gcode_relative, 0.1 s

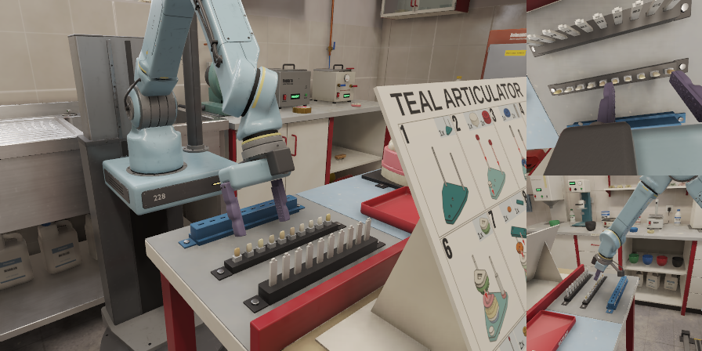R 631 -28 60, 41 0 -91, -1 -100 0, 70. Base. Camera 997 -347 283, -75 58 -32, 61 79 1

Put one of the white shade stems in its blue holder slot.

G91 G1 X12.7 Y0.3 Z4.5 A0.0 B0.0 C0.0 S48.0
